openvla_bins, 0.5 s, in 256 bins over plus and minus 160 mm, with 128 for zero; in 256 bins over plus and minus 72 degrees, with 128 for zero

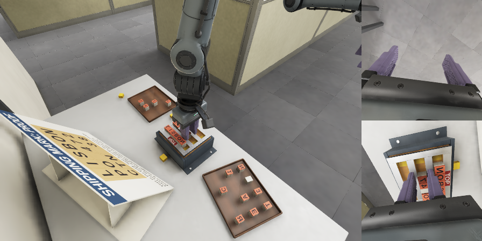R 28 39 588, 2 67 75, -77 49 -42, 26. L 671 -230 653, 2 67 74, 50 -65 57, 94. Camera 561, -2 -67 -74

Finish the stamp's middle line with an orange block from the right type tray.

85 66 160 128 127 127 91 128 128 128 128 128 128 255
